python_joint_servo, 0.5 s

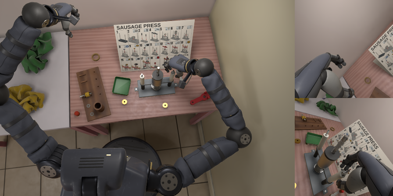R joints 93 55 -71 97 103 -73 -11, 544 -196 952, -1 4 -100, 57 82 2, 33, tips 15 23 125, 24 71 125, 6 71 125, -10 41 66, -22 39 59. L joints 135 38 -103 73 99 -84 34, 599 239 1152, 0 0 -100, -100 0 0, 67, tips 15 -6 124, 24 -88 126, 7 -88 125, -10 -41 66, -21 -39 60. Torso joints 517. Base. Camera 150 -136 1869, 26 4 -96, 15 -99 0
right.servo_j([1.618, 0.954, -1.242, 1.699, 1.803, -1.277, -0.188])
right.gripper.move(0.033)
right.move_thumb(0.015, 0.023, 0.125)
right.move_index(0.024, 0.071, 0.125)
right.move_middle(0.006, 0.071, 0.125)
right.move_ring(-0.010, 0.041, 0.066)
right.move_little(-0.022, 0.039, 0.059)
left.servo_j([2.363, 0.658, -1.799, 1.276, 1.722, -1.472, 0.598])
left.gripper.move(0.067)
left.move_thumb(0.015, -0.006, 0.124)
left.move_index(0.024, -0.088, 0.126)
left.move_middle(0.007, -0.088, 0.125)
left.move_ring(-0.010, -0.041, 0.066)
left.move_little(-0.021, -0.039, 0.060)
torso.move(0.517)
base.move(0.000, 0.000, 0.000)

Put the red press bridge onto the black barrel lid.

right.servo_j([1.801, 0.998, -1.215, 1.833, 1.727, -1.416, 0.217])
right.move_thumb(0.015, 0.022, 0.125)
right.move_index(0.024, 0.072, 0.125)
right.move_ring(-0.010, 0.041, 0.065)
right.move_little(-0.021, 0.039, 0.059)
left.servo_j([2.363, 0.659, -1.799, 1.279, 1.722, -1.471, 0.599])
left.move_thumb(0.016, -0.006, 0.124)
left.move_index(0.024, -0.087, 0.126)
